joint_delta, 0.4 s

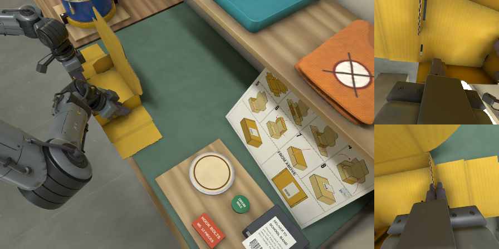R joints 24 29 -91 89 15 -59 78, 379 -89 823, 53 0 -85, -1 -100 -1, 7. L joints -11 9 -21 96 -42 -72 64, 308 88 843, 5 -15 -99, 0 -99 15, 0. Torso joints 622. Base. Camera 264 -652 1638, 28 41 -87, 83 -56 -1

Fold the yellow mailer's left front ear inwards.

R500493470480530512497493 L482574467605550526530515 T499 B500500500
